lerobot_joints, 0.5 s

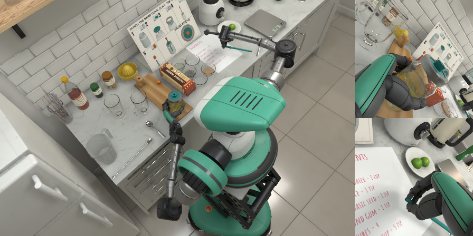R joints 53 86 -53 95 51 -76 80, 466 -584 966, 2 1 -100, 41 -91 0, 4, tips 15 35 124, 23 55 125, 7 54 125, -10 42 56, -22 41 51. L joints 18 33 -54 121 -26 -25 143, 429 -86 989, 22 -97 -8, -97 -22 1, 72, tips 15 -5 124, 21 -91 126, 4 -92 125, -12 -93 122, -27 -91 109. Torso joints 283. Base. Camera -221 459 2229, 40 -33 -85, -77 -63 -12
{"right_j1.pos": 52.8, "right_j2.pos": 86.2, "right_j3.pos": -52.9, "right_j4.pos": 94.7, "right_j5.pos": 50.8, "right_j6.pos": -75.6, "right_j7.pos": 80.2, "right_grip.pos": 5, "right_thumb_x.pos": 15.1, "right_thumb_y.pos": 34.8, "right_thumb_z.pos": 124.0, "right_index_x.pos": 23.0, "right_index_y.pos": 54.9, "right_index_z.pos": 125.2, "right_middle_x.pos": 6.6, "right_middle_y.pos": 53.6, "right_middle_z.pos": 125.4, "right_ring_x.pos": -10.5, "right_ring_y.pos": 42.1, "right_ring_z.pos": 56.0, "right_little_x.pos": -22.0, "right_little_y.pos": 41.4, "right_little_z.pos": 51.0, "left_j1.pos": 18.3, "left_j2.pos": 32.9, "left_j3.pos": -53.7, "left_j4.pos": 121.2, "left_j5.pos": -26.1, "left_j6.pos": -25.2, "left_j7.pos": 143.3, "left_grip.pos": 75, "left_thumb_x.pos": 15.3, "left_thumb_y.pos": -4.7, "left_thumb_z.pos": 124.3, "left_index_x.pos": 21.2, "left_index_y.pos": -91.3, "left_index_z.pos": 125.9, "left_middle_x.pos": 3.9, "left_middle_y.pos": -92.2, "left_middle_z.pos": 125.3, "left_ring_x.pos": -12.2, "left_ring_y.pos": -93.3, "left_ring_z.pos": 121.7, "left_little_x.pos": -27.2, "left_little_y.pos": -90.6, "left_little_z.pos": 108.7, "t1.pos": 283.5, "forward.pos": 0.0, "left.pos": 0.0, "turn_left.pos": 0.0}

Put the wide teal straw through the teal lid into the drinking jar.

{"right_j1.pos": 55.8, "right_j2.pos": 90.8, "right_j3.pos": -48.3, "right_j4.pos": 102.5, "right_j5.pos": 61.7, "right_j6.pos": -75.2, "right_j7.pos": 78.4, "right_grip.pos": 0, "right_thumb_x.pos": 17.0, "right_thumb_y.pos": 54.4, "right_thumb_z.pos": 116.7, "right_index_x.pos": 21.6, "right_index_y.pos": 46.6, "right_index_z.pos": 121.9, "right_middle_x.pos": 5.3, "right_middle_y.pos": 43.8, "right_middle_z.pos": 120.4, "right_ring_x.pos": -10.7, "right_ring_y.pos": 42.3, "right_ring_z.pos": 55.8, "right_little_x.pos": -21.3, "right_little_y.pos": 40.6, "right_little_z.pos": 51.7, "left_j1.pos": 18.4, "left_j2.pos": 32.8, "left_j3.pos": -53.7, "left_j4.pos": 121.2, "left_j5.pos": -26.0, "left_j6.pos": -25.2, "left_j7.pos": 143.4, "left_grip.pos": 60, "left_thumb_x.pos": 16.0, "left_thumb_y.pos": -43.8, "left_thumb_z.pos": 117.6, "left_index_x.pos": 20.4, "left_index_y.pos": -73.4, "left_index_z.pos": 125.9, "left_middle_x.pos": 4.6, "left_middle_y.pos": -81.2, "left_middle_z.pos": 124.4, "left_ring_x.pos": -11.8, "left_ring_y.pos": -86.5, "left_ring_z.pos": 122.5, "left_little_x.pos": -27.4, "left_little_y.pos": -86.3, "left_little_z.pos": 110.5, "t1.pos": 283.5, "forward.pos": 0.0, "left.pos": 0.0, "turn_left.pos": 0.0}
